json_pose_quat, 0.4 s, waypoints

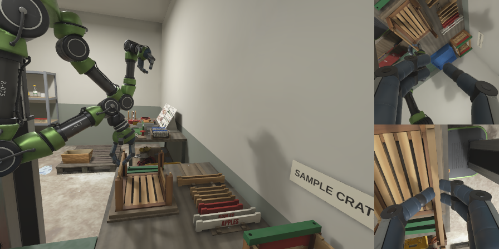R 328 -68 172, -10 1 -99, -99 0 10, 2, tips 0 -10 144, 12 10 146, -12 10 146. L 447 245 595, 17 -61 -77, 74 -44 51, 18, tips 0 18 146, 12 -17 146, -12 -17 147. Base. Camera 393 -851 490, 26 95 -18, 97 -25 6
{"right": {"position": [0.328, -0.068, 0.172], "rotation": [0.032, 0.705, -0.707, -0.040], "gripper": 0.002, "thumb": [0.000, -0.010, 0.144], "index": [0.012, 0.010, 0.146], "middle": [-0.012, 0.010, 0.146]}, "left": {"position": [0.447, 0.245, 0.595], "rotation": [0.332, 0.846, 0.413, -0.061], "gripper": 0.018, "thumb": [0.000, 0.018, 0.146], "index": [0.012, -0.017, 0.146], "middle": [-0.012, -0.017, 0.147]}, "base": [0.000, 0.000, 0.000]}

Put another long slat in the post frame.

{"right": {"position": [0.328, -0.068, 0.119], "rotation": [0.032, 0.705, -0.707, -0.041], "gripper": 0.000, "thumb": [0.000, 0.014, 0.131], "index": [0.012, -0.015, 0.132], "middle": [-0.012, -0.015, 0.132]}, "left": {"thumb": [0.000, 0.018, 0.145], "index": [0.012, -0.016, 0.147], "middle": [-0.012, -0.016, 0.146]}}
